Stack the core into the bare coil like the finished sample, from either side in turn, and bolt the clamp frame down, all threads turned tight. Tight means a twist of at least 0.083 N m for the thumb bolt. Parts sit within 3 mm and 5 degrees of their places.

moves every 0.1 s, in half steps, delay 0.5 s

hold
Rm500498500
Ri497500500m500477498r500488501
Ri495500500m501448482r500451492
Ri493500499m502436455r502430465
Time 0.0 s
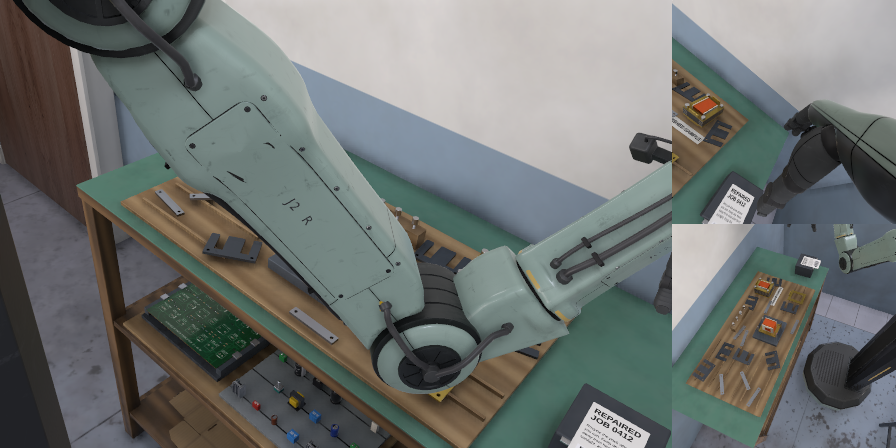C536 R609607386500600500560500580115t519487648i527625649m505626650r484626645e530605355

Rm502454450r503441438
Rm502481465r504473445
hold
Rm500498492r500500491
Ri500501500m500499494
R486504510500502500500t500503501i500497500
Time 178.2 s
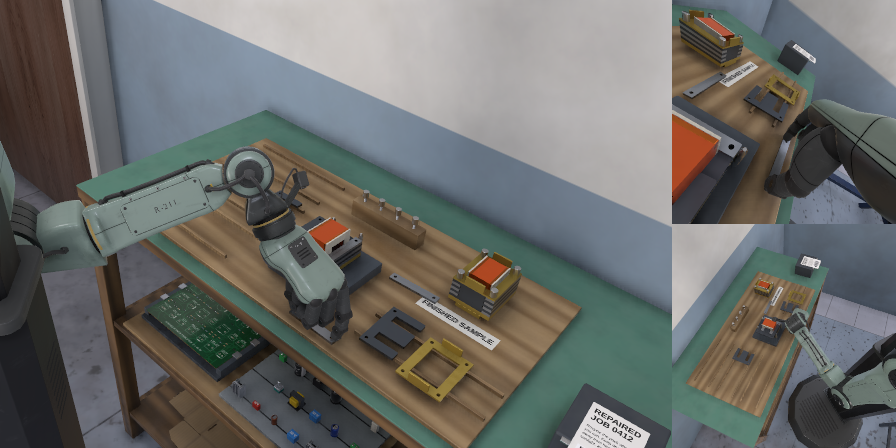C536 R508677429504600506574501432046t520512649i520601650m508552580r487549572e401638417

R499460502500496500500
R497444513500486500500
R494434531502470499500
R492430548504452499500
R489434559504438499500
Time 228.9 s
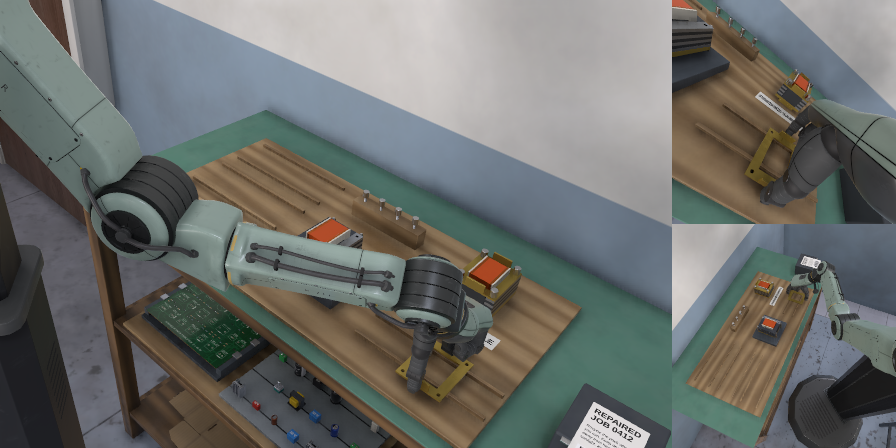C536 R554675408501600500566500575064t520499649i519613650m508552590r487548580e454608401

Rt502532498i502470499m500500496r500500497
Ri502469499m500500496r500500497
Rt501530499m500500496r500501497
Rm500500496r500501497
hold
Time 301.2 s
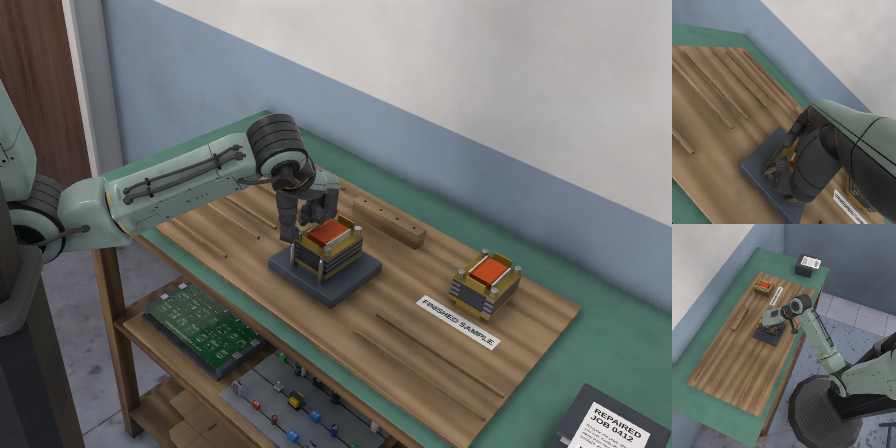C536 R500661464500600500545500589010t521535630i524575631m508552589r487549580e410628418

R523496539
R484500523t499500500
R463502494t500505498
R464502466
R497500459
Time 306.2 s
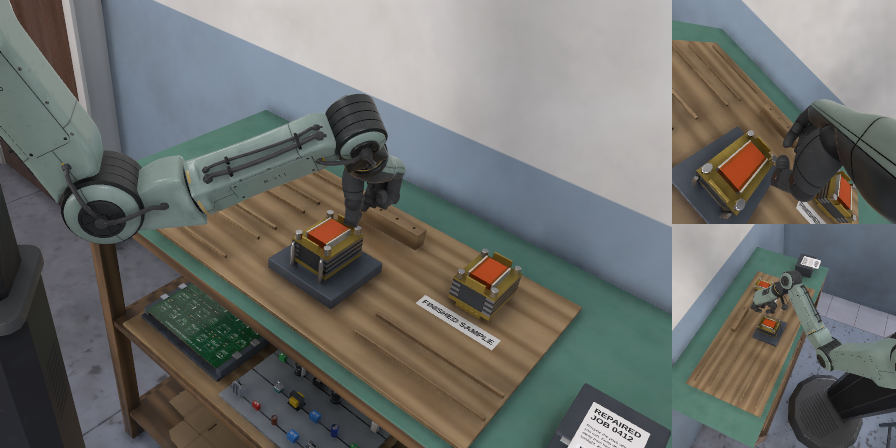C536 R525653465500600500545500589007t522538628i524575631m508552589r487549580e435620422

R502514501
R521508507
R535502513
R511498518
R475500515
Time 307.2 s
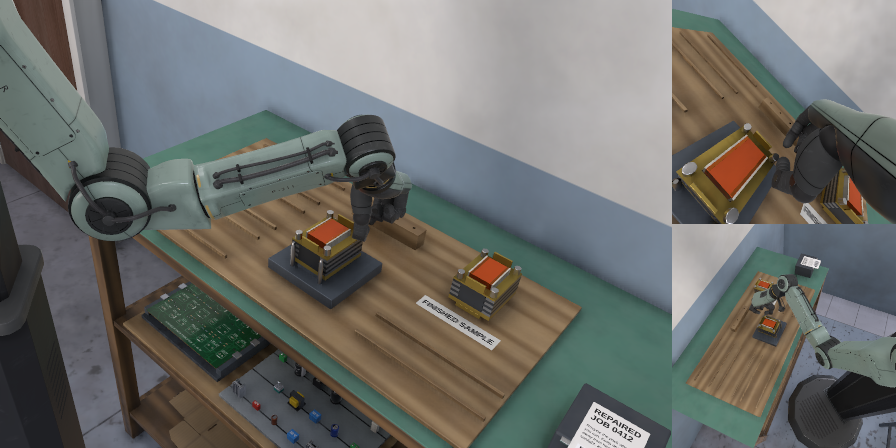C536 R529661467500600500545500589008t519536629i524575631m508552589r487549580e437619423

R531506539t500499500i501494498
R500500544i500499499
R465496524
R455496487i500501500
R461502457t506501500
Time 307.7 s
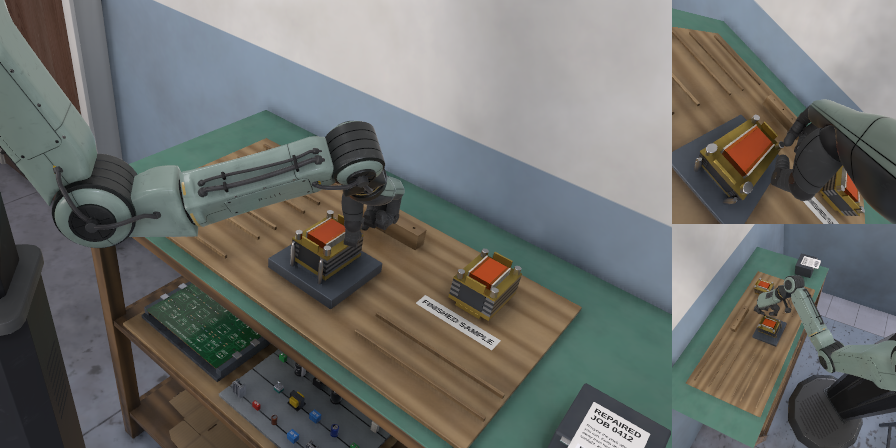C536 R527661462500600500545500589007t523539629i523576631m508552589r487549580e434621420

R494500456t505502499
R526502474t501501500
R539504506i500493499
R531504537i500494499
R501498543i500499500
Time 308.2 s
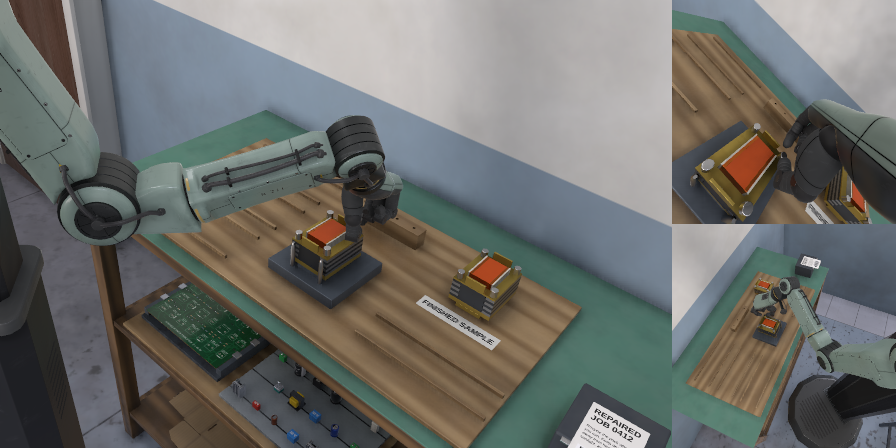C536 R526661466500600500545500589008t519537629i524574630m508552589r487549580e434621422

R468498525
R457500487i500501500
R459504457t506501499
R492500457t506501499
R526500474t501500500
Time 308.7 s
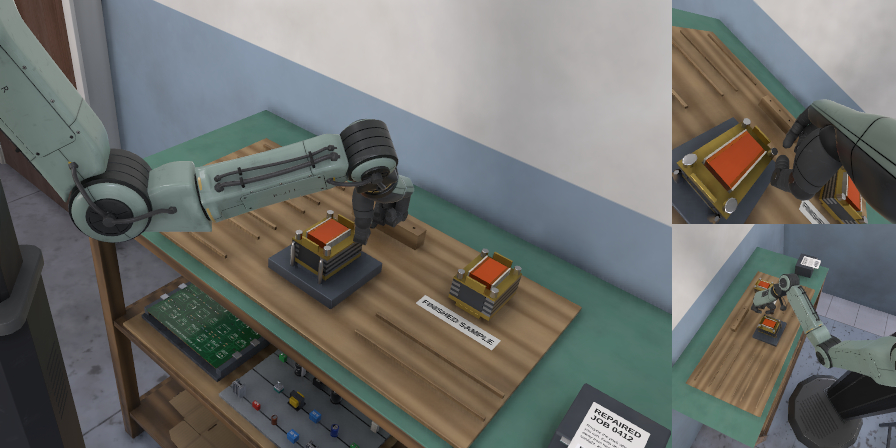C536 R530661466500600500545500589006t523538629i524573631m508552589r487549580e438619422

R539502506i501494498
R531504537i500495498
R500498544i500499500
R468498525
R457498487
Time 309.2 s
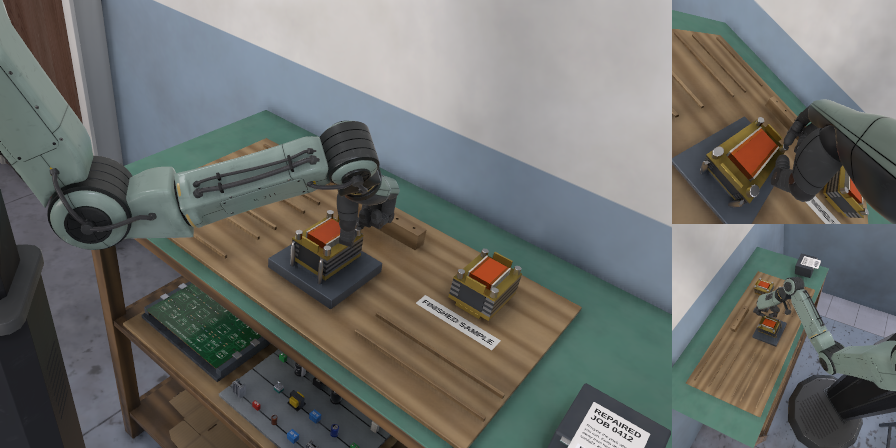C536 R525660462501600500545499590009t523538628i523580632m508552589r487549580e432622420

R459502457
R492500455t506501500
R526500472t501501500
R539504506i501494498
R531506539i500494498
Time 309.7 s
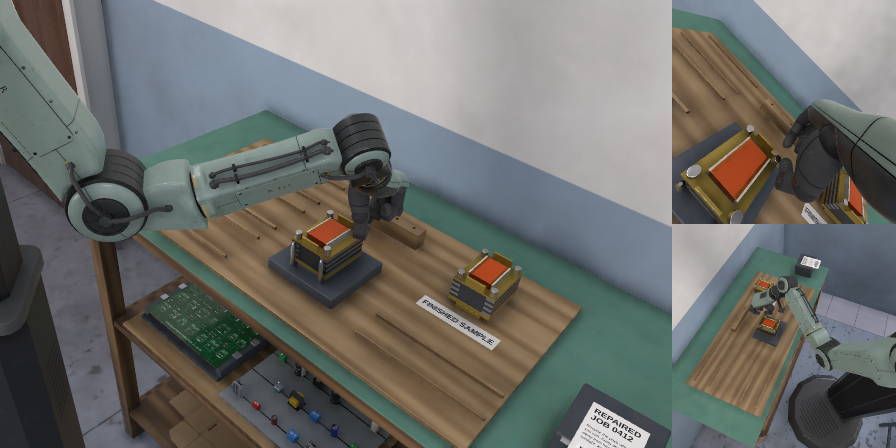C536 R528661467501600500545500589006t515538629i524574631m508552589r487549580e436620423

R501500543i500499499
R468498525
R457498487i500501500
R459502457t506501499
R490500455t507500499
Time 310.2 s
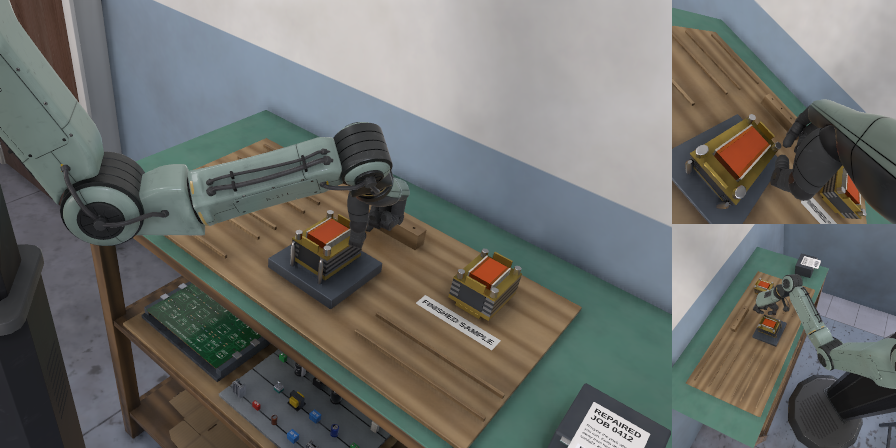C536 R529661464500600500545500589006t523538629i524575631m508552589r487549580e436620421

R526500472t501500500
R539504506i501493498
R531506539
R501498543i500499500
R468496525
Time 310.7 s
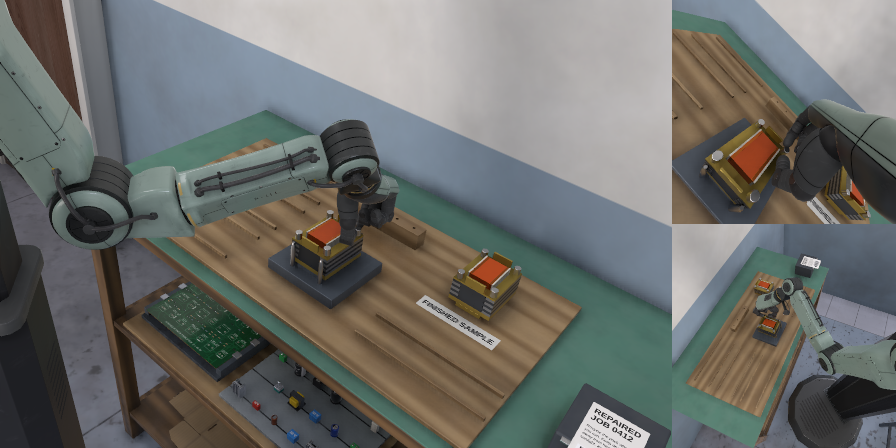C536 R524661463501600501545499589008t522539629i523579632m508552589r487549580e432622421

R455498487
R459502457
R490500455t507500499
R526500472t501500499
R541504505
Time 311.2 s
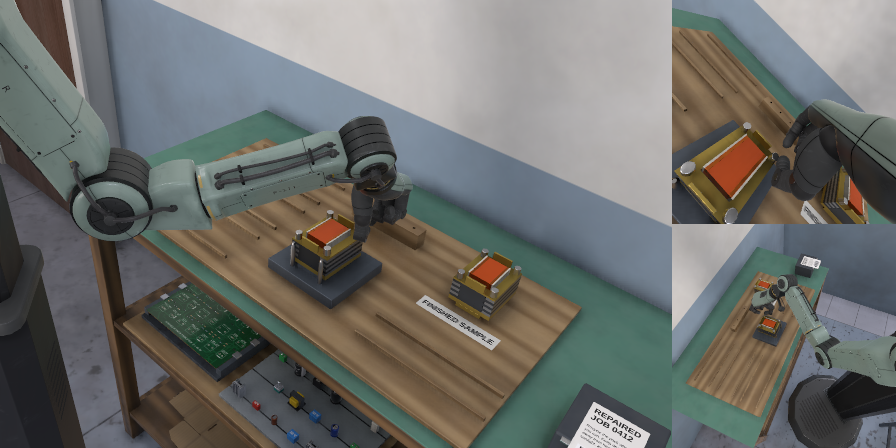C536 R529661468500600500545500589007t519537629i524574630m508552589r487549580e437619423

R533506539t499500500i500494498
R501498543i500499499
R467496524
R455498487i500501500
R459504457
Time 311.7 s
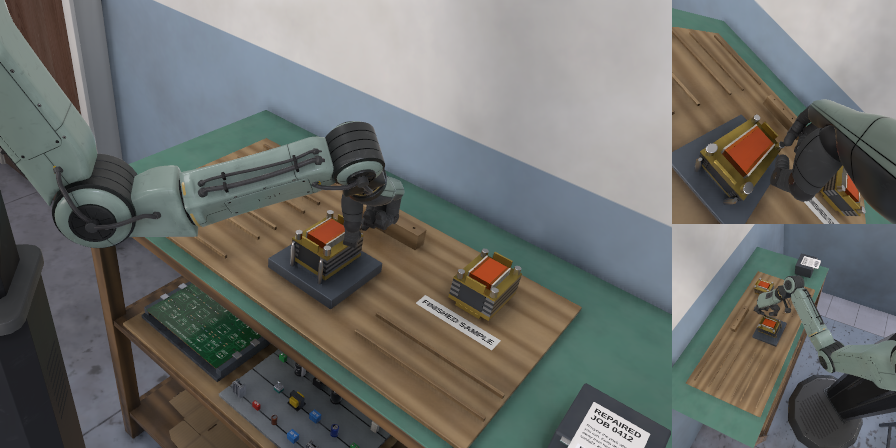C536 R527661462500600500545500589007t523538628i524576631m508552589r487549580e434621420

R490500455t508499501
R526498472t502500500i500498500
R539504506i500493498
R531506539t499500500i501494499
R501498543i500499500
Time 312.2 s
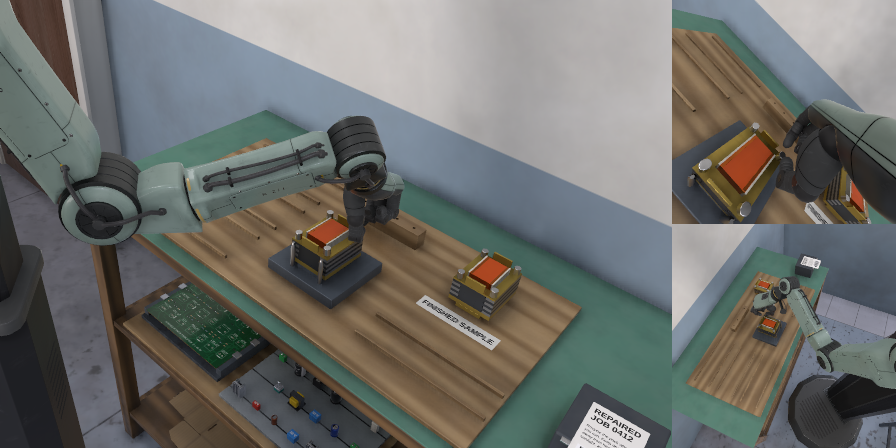C536 R525661465500600500545500589006t520538628i524574630m508552589r487549580e434621422

R468496525
R457498487
R461502457
R492500455t506501500
R524500468t501501500
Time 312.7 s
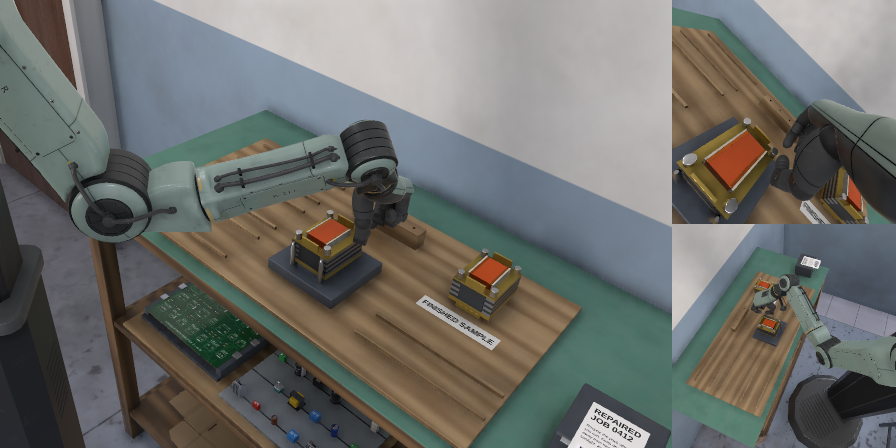C536 R530661466500600500545500589006t523538629i524574630m508552589r487549580e437619422

R527504478i501493498
Ri501494498
Ri500499499
hold
Ri500501500
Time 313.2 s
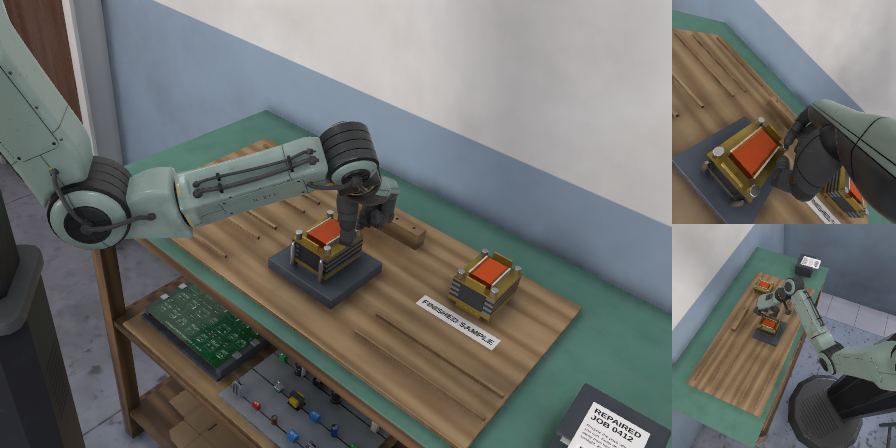C536 R525660462501600501545499590010t523538629i523580632m508552589r487549580e432622420

hold
R504500499
R504500499
hold
hold
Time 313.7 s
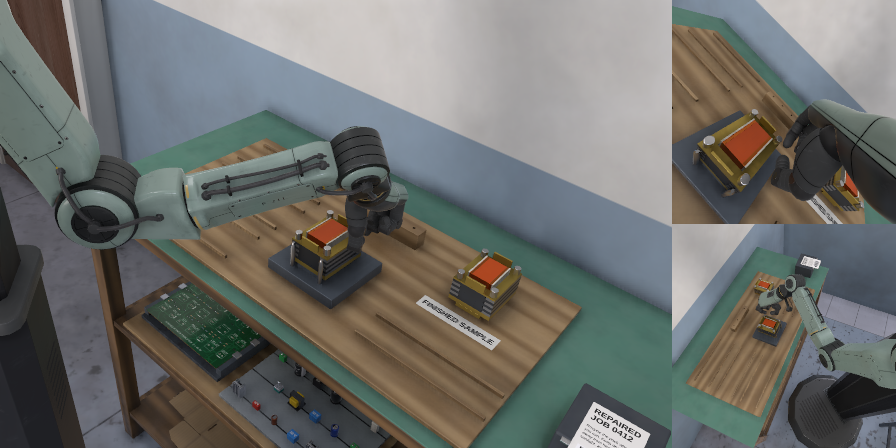C536 R527661460500600500545500589006t522539629i524574630m508552589r487549580e435621420

R512500530
R521500554
R500500546
R471500523
R459500486t501500500
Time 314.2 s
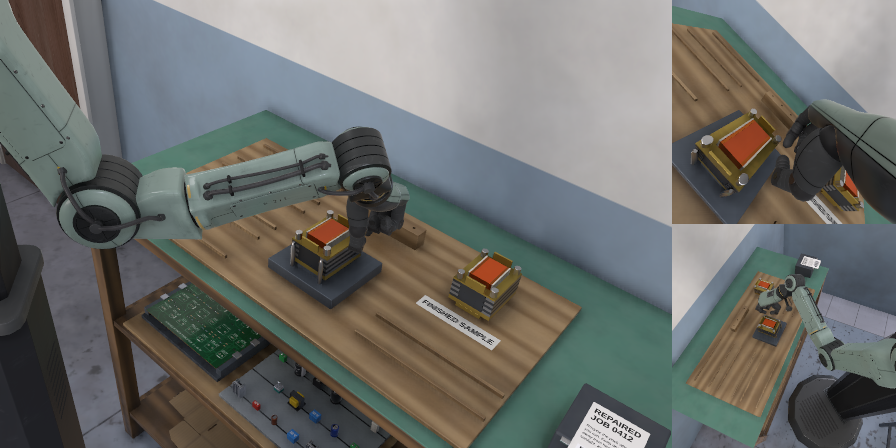C536 R528661460500600500545500589006t522539629i524574630m508552589r487549580e435620420

R459502457t506500500
R486502456t507499500
R524500475t501500500
R539504508i501494498
R532504541i500495499
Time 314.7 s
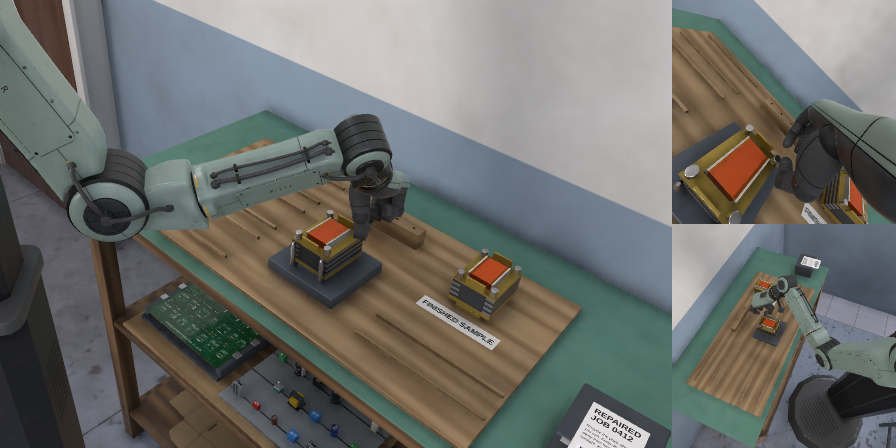C536 R528661467501600500545500589005t516539628i524574630m508552589r487549580e436620423

R500500544i500499500
R467498524
R456498485t501500500i500501500
R461502457
R488502456
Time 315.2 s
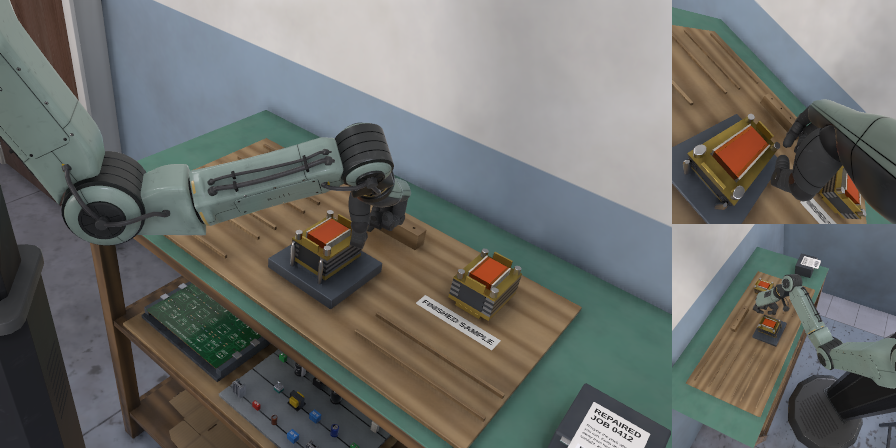C536 R530661464500600500545500589006t522538629i524575630m508552589r487549580e436620421

R526500474
R539504508i500494499
R532504541i500496499
R500500544i500499500
R467498524
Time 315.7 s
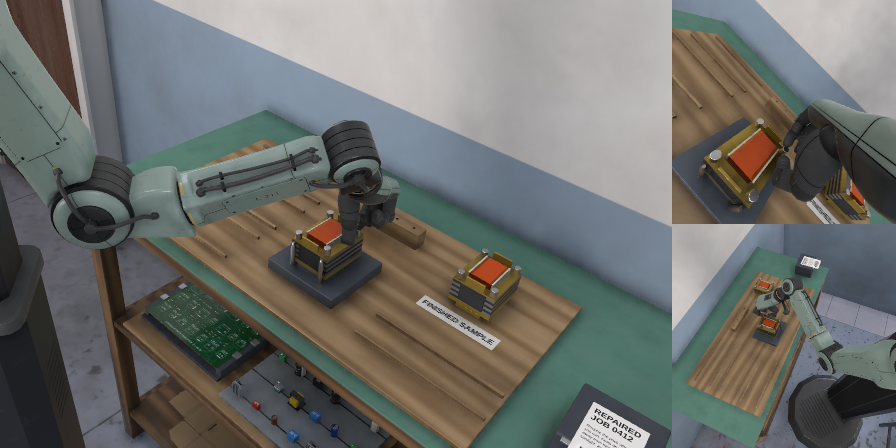C536 R524661463501600501545499589008t522538629i523579632m508552589r487549580e432622421

R456498485
R459502457
R488502456
R526500474
R539504508i501494498
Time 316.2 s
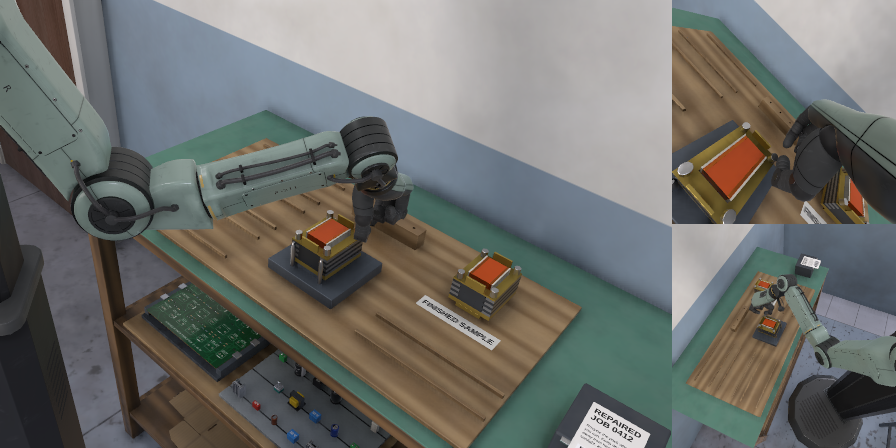C536 R530661468500600500545500589007t519538629i524574631m508552589r487549580e438619423

R532502541
R500498544
R467498524i500501500
R456498485
R461502457
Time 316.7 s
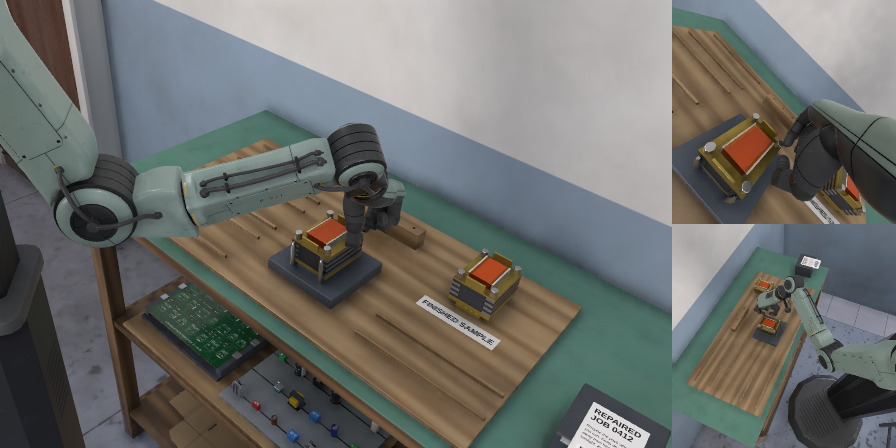C536 R528661462500600500545500589007t522538629i523576631m508552589r487549580e434621420

R486502456
R524500475i500499500
R539504508i500494498
R532504541i500495499
R501498543i500499500
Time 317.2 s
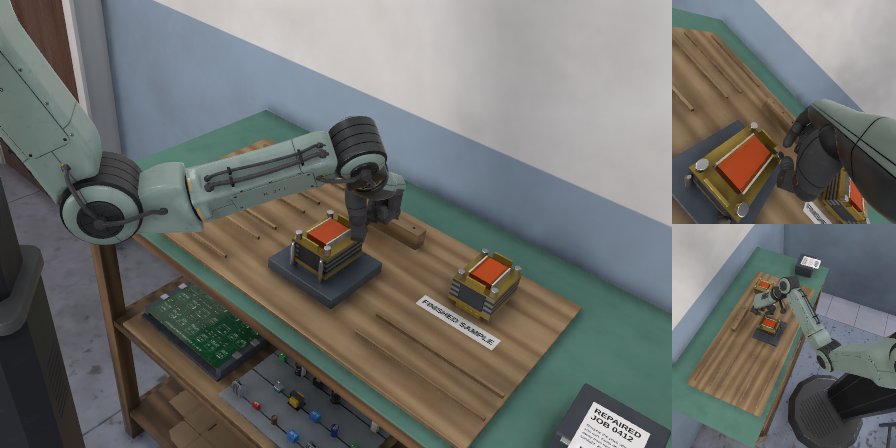C536 R525661465500600500545500589006t519539628i524575630m508552589r487549580e434621422

R467496524
R456498485
R461502457
R488502456
R524500475
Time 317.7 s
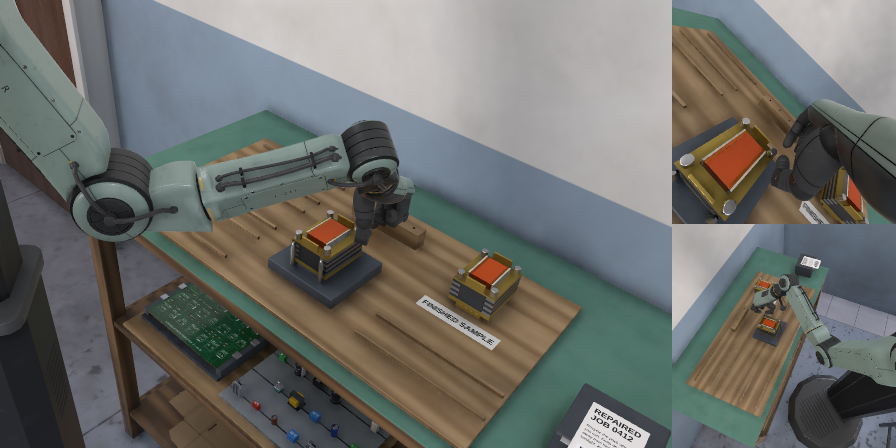C536 R531662467500600500545500589006t522538629i524574630m508552589r487549580e438619422

R538504508i501494498
R532502541
R501498543i500499500
R467498524
R456498485
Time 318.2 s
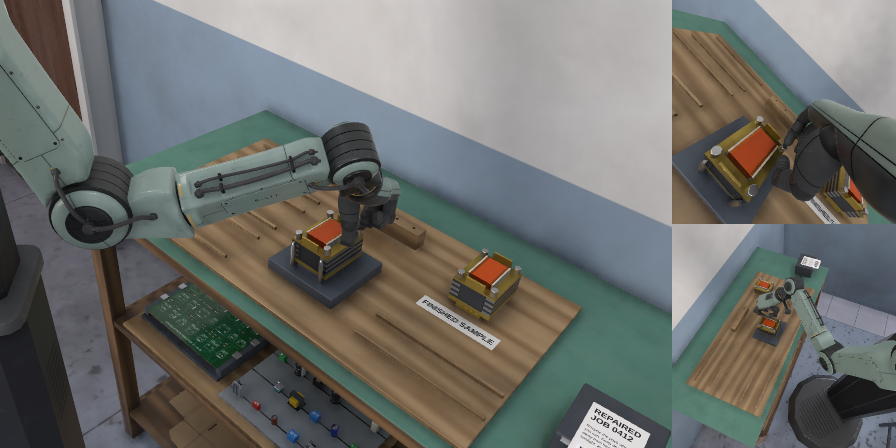C536 R526661462501600500545499589008t522538629i523579632m508552589r487549580e432622420

R461502455
R486502456
R524500475i500499499
R539504506i501494498
R531504539i501496498
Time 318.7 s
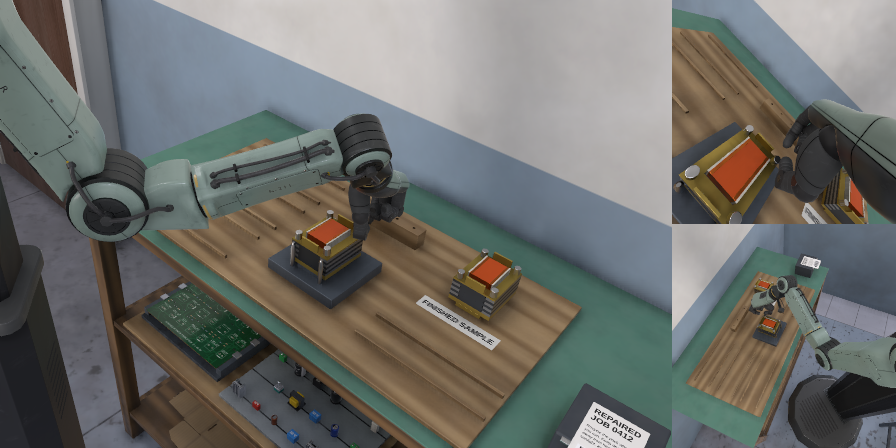C536 R528661468501600500545500589005t515540628i524574631m508552589r487549580e436620423

R501498543i500499500
R468496525
R457498487
R461504457
R488502456
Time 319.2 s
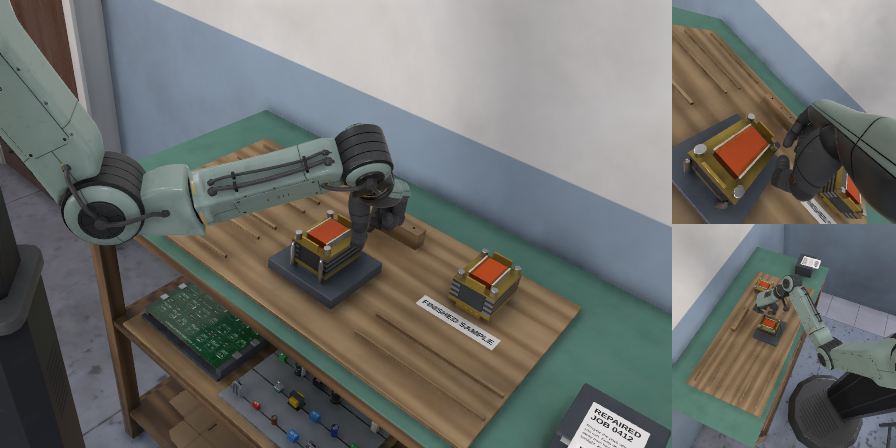C536 R530661464500600500545500589006t522538629i524575631m508552589r487549580e436620421

R524498473
R539502506i501495498
R532504541i501496498
R500500544i500499500
R467498524
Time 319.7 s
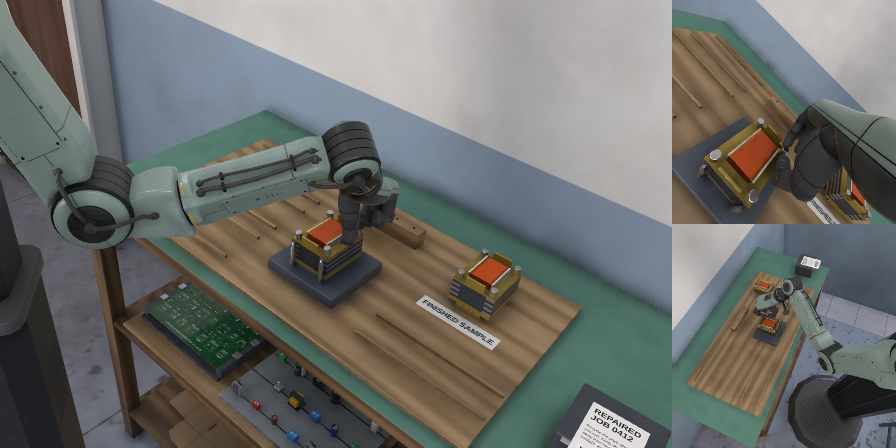C536 R524661463501600501545499589008t522538629i523578632m508552589r487549580e432622421

R457498487i500501500
R461502457
R488500456
R523498469
R526504480i500494499
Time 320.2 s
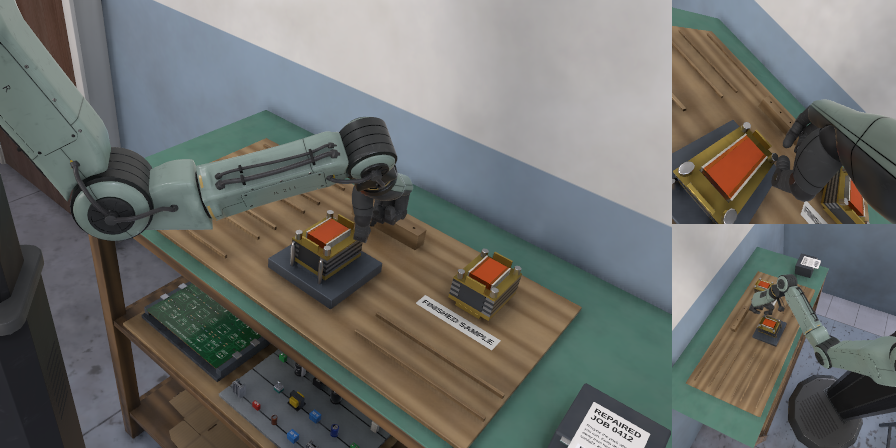C536 R529661468500600500545500589007t519538629i524574631m508552589r487549580e437619423

R512504491i500494499
Ri500499500
hold
hold
hold
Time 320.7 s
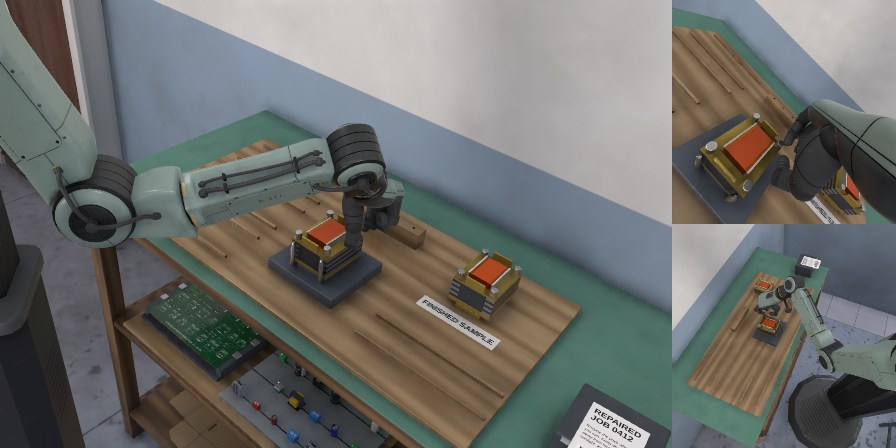C536 R527661461500600500545500589007t522538629i524577631m508552589r487549580e434621420

R516500527
R523500552
R499500548
R470500525
R458500484
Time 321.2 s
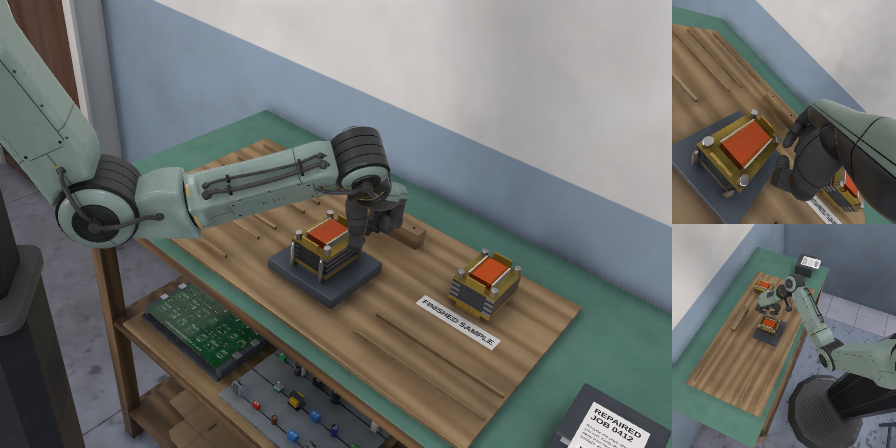C536 R528661460500600500545500589006t522538629i524574631m508552589r487549580e435620420

R461502455
R486500456
R522500475
R538504508i501494498
R532504541i501495498
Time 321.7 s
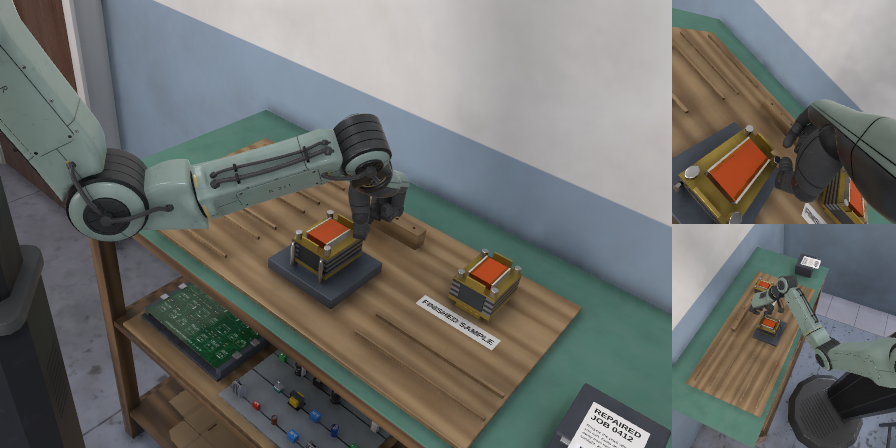C536 R528661468501600500545500589005t515539628i524575631m508552589r487549580e436620423

R501500543i500499500
R467498524
R457498487
R461502457
R488500456
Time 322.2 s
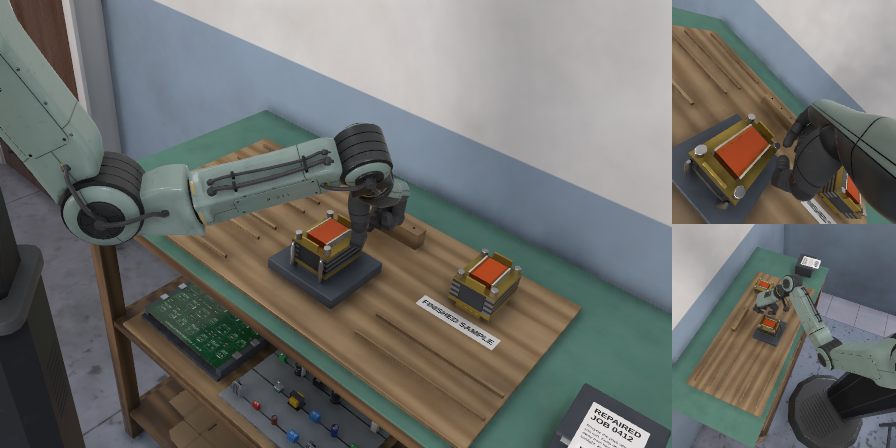C536 R530661464500600500545500589006t522538629i524575631m508552589r487549580e436620421

R524500475i500499499
R539504506i500495498
R531504539i501496498
R500500544i500499500
R468498525
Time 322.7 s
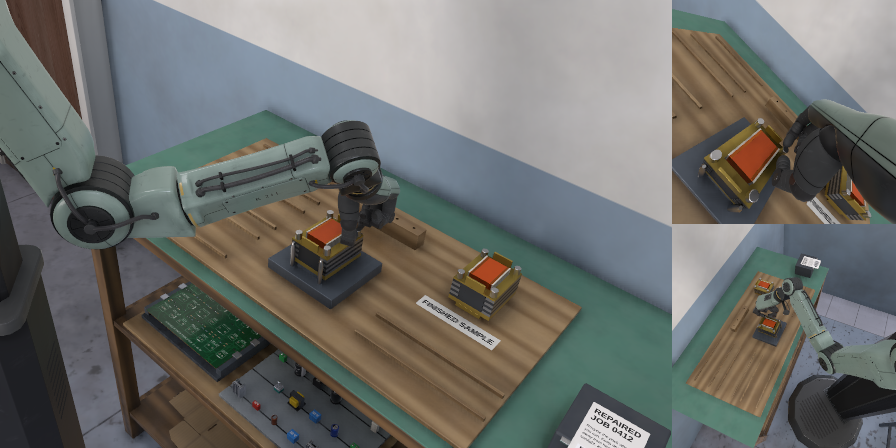C536 R524661463501600501545499589008t522538629i523579632m508552589r487549580e432622421

R457498487
R461502457
R488500456
R526498474
R539504508
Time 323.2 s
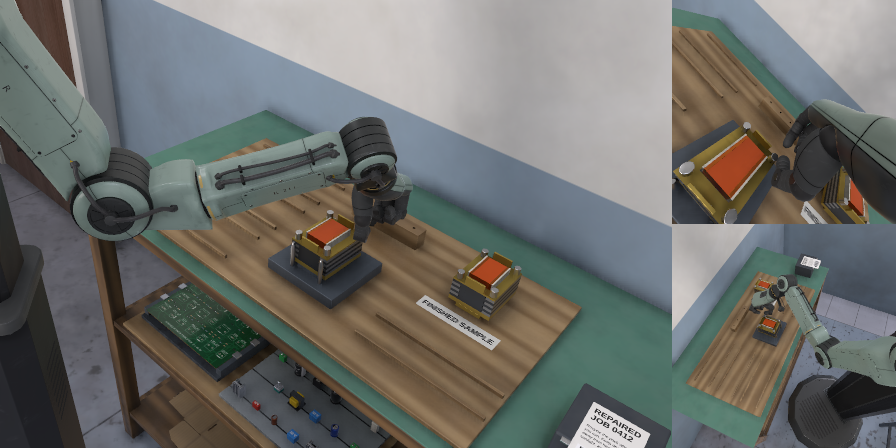C536 R529661468500600500545500589007t519537629i524574630m508552589r487549580e437619423

R532504541i501496499
R500500544i500499500
R467498524
R456498485
R461502455
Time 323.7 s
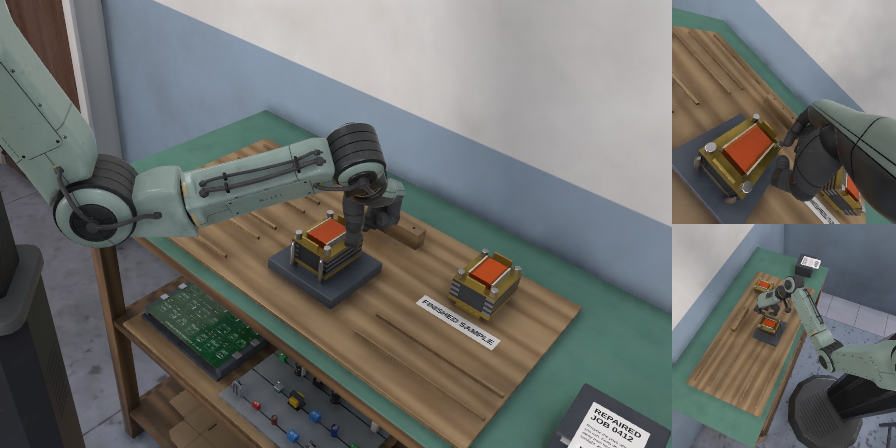C536 R526661461501600500545500589008t522538629i523577632m508552589r487549580e434621420

R485500454t509497501
R524498475t502499500i500499499
R539504508i501494498
R532504541t499500500i501496498
R501500543i500499500
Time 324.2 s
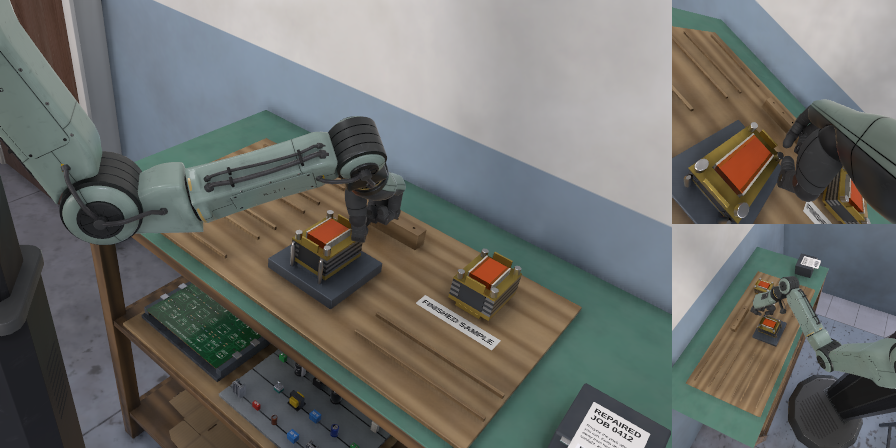C536 R525662465500600500545500589005t519539628i524574631m508552589r487549580e434621422

R467498524
R456498485
R461502457
R488500456
R524498473t502500500i500499499
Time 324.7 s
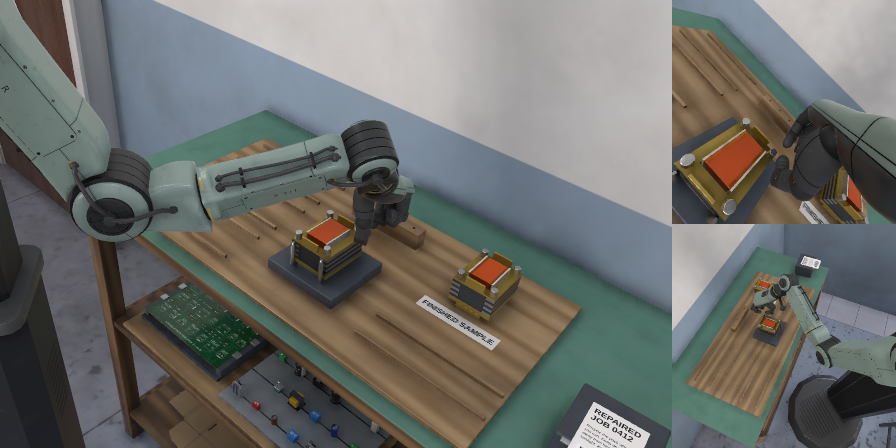C536 R531662467500600500545500589007t523538629i524574630m508552589r487549580e438619422

R539504506i501495498
R532504541i501496498
R500498544i500499500
R467498524
R457498487t501500500
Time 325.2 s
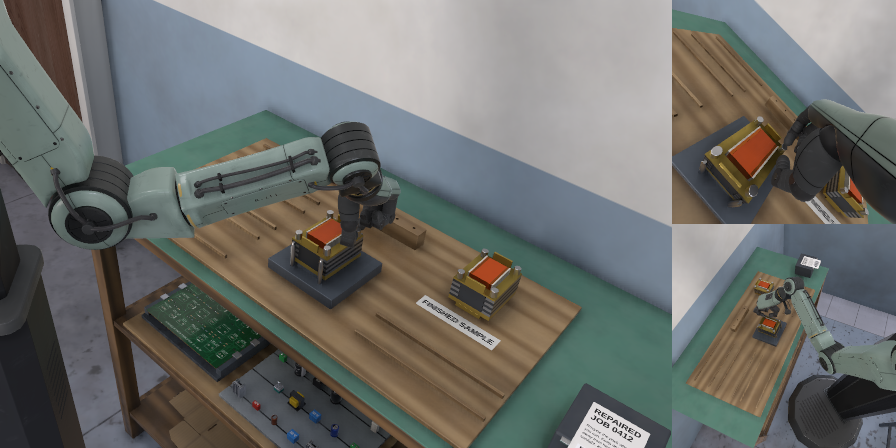C536 R525661462501600500545499589009t522538629i523579632m508552589r487549580e432622420

R461502457
R485500454t509496502
R522498473t502499501
R538504508
R532504541t499500500i501496498
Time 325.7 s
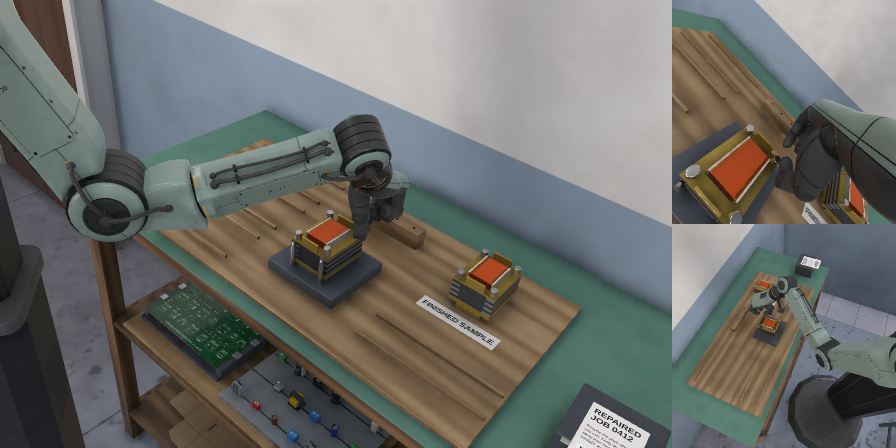C536 R528661468501600500545500589004t515540628i524574631m508552589r487549580e436620423

R501498543i500499499
R467498524
R457498487
R461502457i500500501
R485502454t507497501
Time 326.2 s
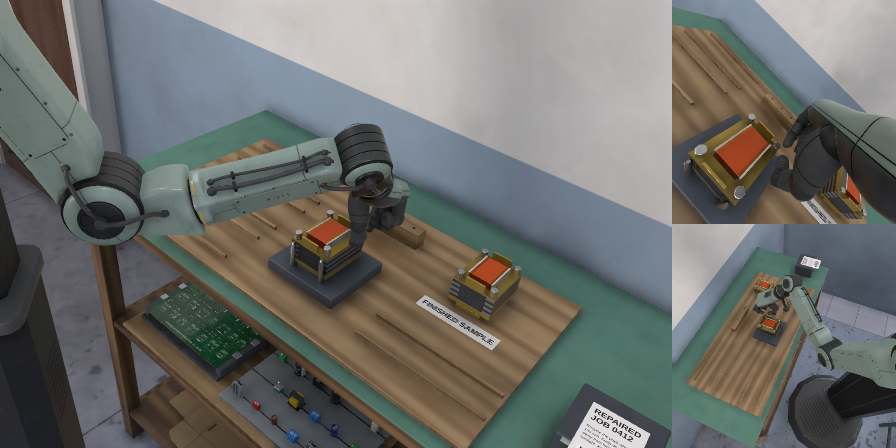C536 R530661464500600500545500589007t523538629i524575631m508552589r487549580e436620421

R524498473t502499500
R539504506i501495498
R532504541
R501500543
R467498524
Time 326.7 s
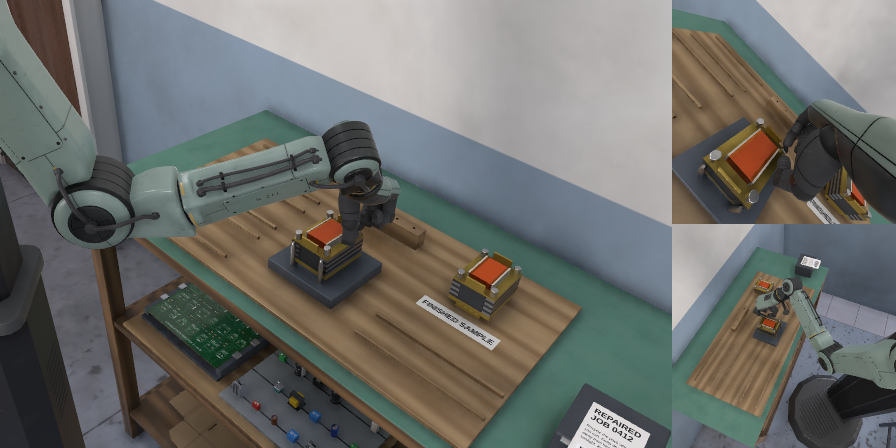C536 R524661463501600501545499589008t521539629i523578632m508552589r487549580e432622421

R456498485
R461502457
R485500454t506496501
R521498471t502499500
R522504496i500495499
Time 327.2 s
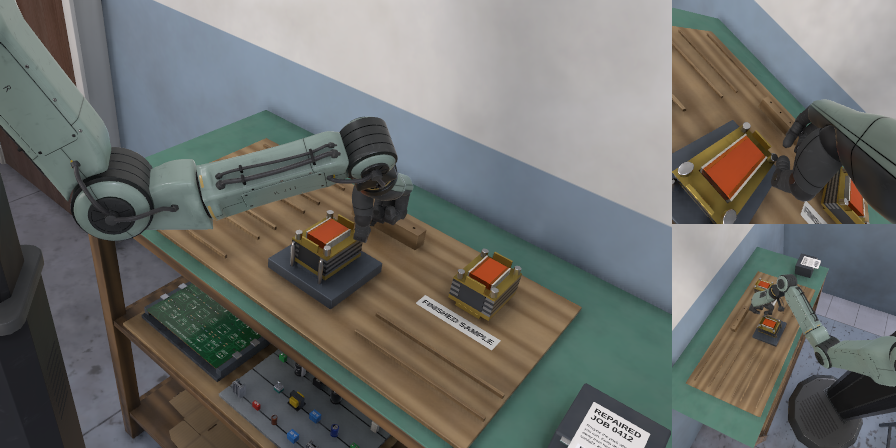C536 R530661468500600500545500589007t519538629i524574630m508552589r487549580e437619423

R510504520t501500500i500495498
R501498520i500499500
hold
hold
hold
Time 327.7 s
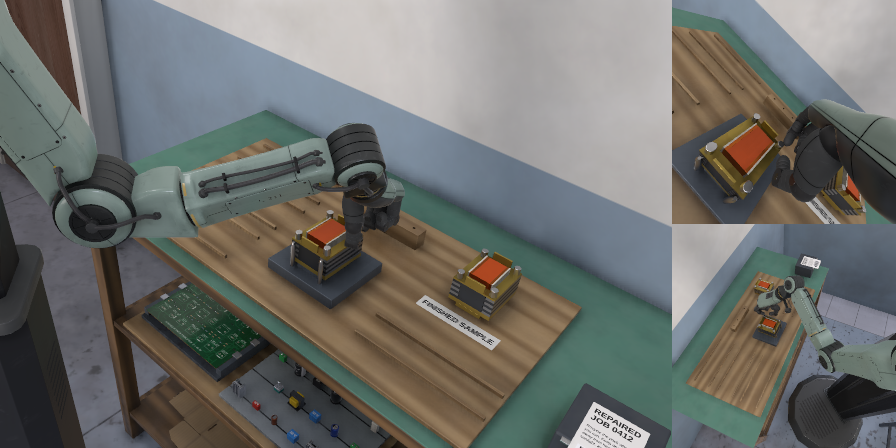C536 R527661461500600500545500589007t522538628i524576631m508552589r487549580e434621420

hold
hold
R499484502
R495470504500504500500
R485464512500516500500
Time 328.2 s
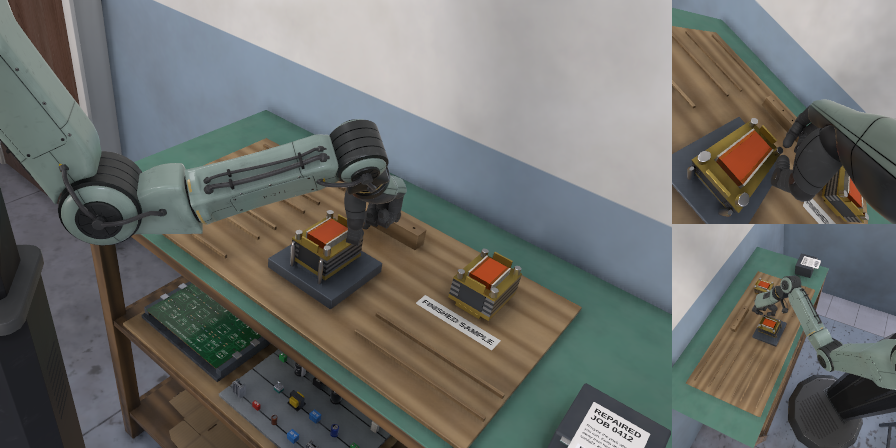C536 R527661464500600500545500589006t522538628i524574630m508552589r487549580e435620421

R469466523500530500500
R455478533500544500500
R447492540500554500500
R452498538500548500500
R466498528500536500500
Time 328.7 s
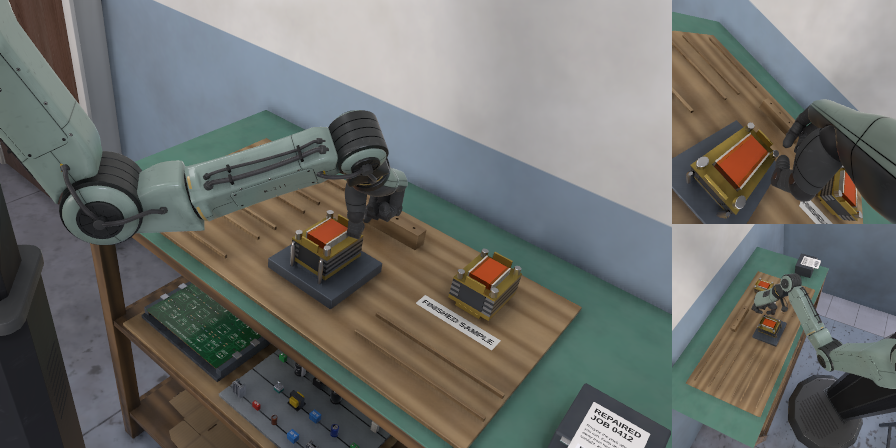C536 R527657465500600500548500588006t522538628i524574630m508552589r487549580e435620421

R481500515500522500500
R493500506500508500500
hold
hold
hold
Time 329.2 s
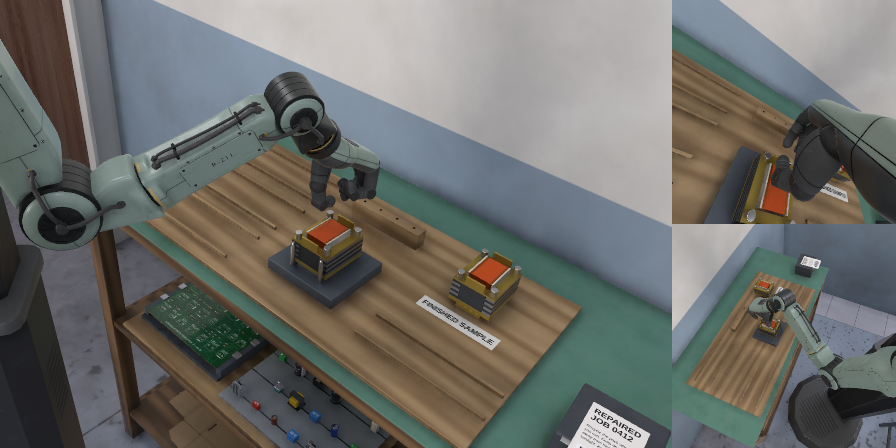C536 R515653474500600500579500561006t522538628i524574630m508552589r487549580e420626424

R500502500
R500514500
R500526500
R498530501
R498528501
R500522500
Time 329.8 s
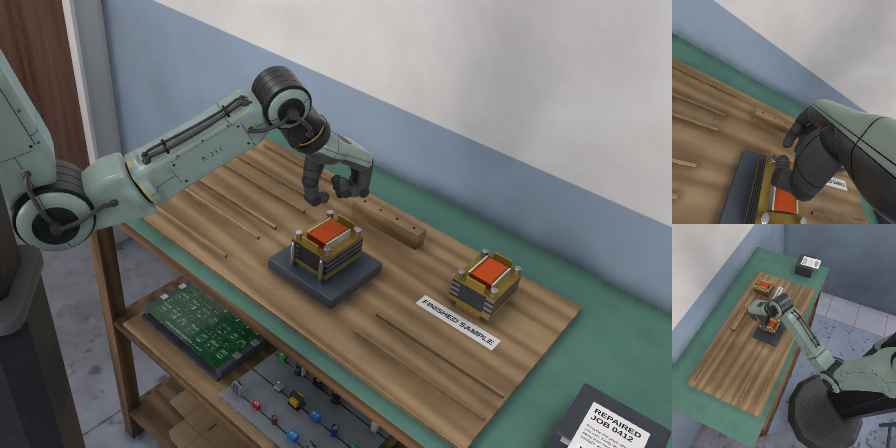C536 R513653475500600500583500555006t522538628i524574630m508552589r487549580e417626424

R496514501
R476506504
R462502506
R482500488
R514500475
